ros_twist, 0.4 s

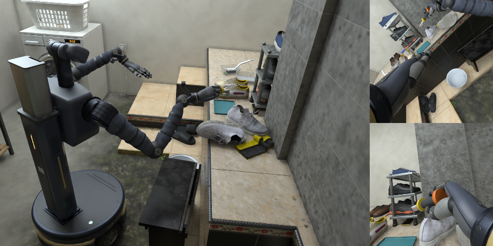R 664 -510 892, 92 -23 -31, 5 -71 70, 11, tips 14 33 124, 24 64 126, 5 54 124, -10 43 56, -22 41 51. L 605 65 817, 6 -19 -98, -32 93 -20, 30, tips 56 -104 74, 27 -144 97, 4 -153 102, -18 -145 97, -40 -123 85. Base. Camera -667 -1121 1564, 72 44 -53, 55 -83 6

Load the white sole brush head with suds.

right_twist: {linear: {x: 0.000, y: 0.000, z: 0.000}, angular: {x: 0.00, y: 0.00, z: 0.00}}
right_gripper: {position: 0.000}
right_thumb: {thumb_x: 0.000, thumb_y: 0.000, thumb_z: 0.000}
right_index: {index_x: 0.000, index_y: 0.000, index_z: 0.000}
right_middle: {middle_x: 0.000, middle_y: 0.000, middle_z: 0.000}
right_ring: {ring_x: 0.000, ring_y: 0.000, ring_z: 0.000}
right_little: {little_x: 0.000, little_y: 0.000, little_z: 0.000}
left_twist: {linear: {x: 0.000, y: 0.000, z: 0.000}, angular: {x: 0.00, y: 0.00, z: 0.00}}
left_gripper: {position: 0.030}
left_thumb: {thumb_x: 0.000, thumb_y: 0.000, thumb_z: 0.000}
left_index: {index_x: 0.000, index_y: 0.000, index_z: 0.000}
left_middle: {middle_x: 0.000, middle_y: 0.000, middle_z: 0.000}
left_ring: {ring_x: 0.000, ring_y: 0.000, ring_z: 0.000}
left_little: {little_x: 0.000, little_y: 0.000, little_z: 0.000}
cmd_vel: {linear: {x: -0.026, y: -0.001}, angular: {z: 0.115}}
